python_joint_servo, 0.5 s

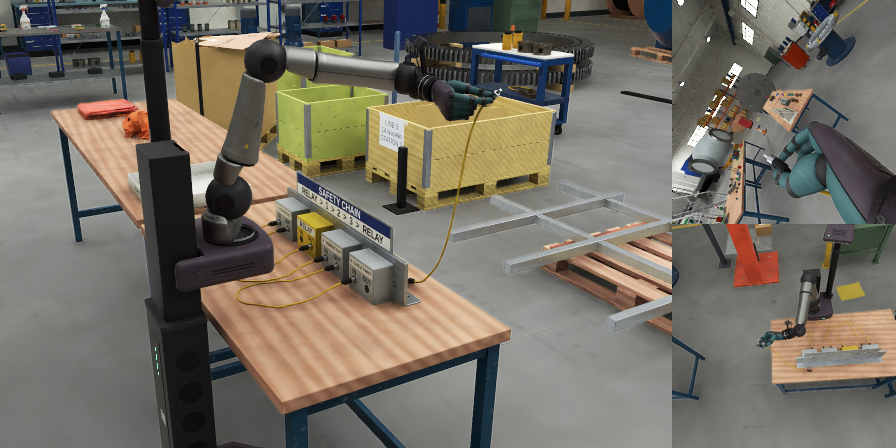R joints 30 18 17 82 91 -65 15, 563 -355 599, 73 -68 -2, -67 -71 -22, 4, tips 15 35 124, 15 63 125, 6 45 63, -10 43 56, -22 42 51. Torso joints 771. Base. Camera -468 -1599 915, 43 83 -37, 89 -46 0
arm.servo_j([0.526, 0.306, 0.297, 1.434, 1.580, -1.142, 0.269])
arm.gripper.move(0.004)
arm.move_thumb(0.015, 0.035, 0.124)
arm.move_index(0.015, 0.063, 0.125)
arm.move_middle(0.006, 0.045, 0.063)
arm.move_ring(-0.010, 0.043, 0.056)
arm.move_little(-0.022, 0.042, 0.051)
torso.move(0.771)
base.move(0.000, 0.000, 0.000)

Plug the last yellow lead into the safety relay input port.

arm.servo_j([0.572, 0.228, 0.264, 1.391, 1.498, -1.009, 0.245])
arm.gripper.move(0.000)
arm.move_thumb(0.018, 0.044, 0.121)
arm.move_index(0.016, 0.054, 0.122)
arm.move_middle(0.006, 0.044, 0.063)
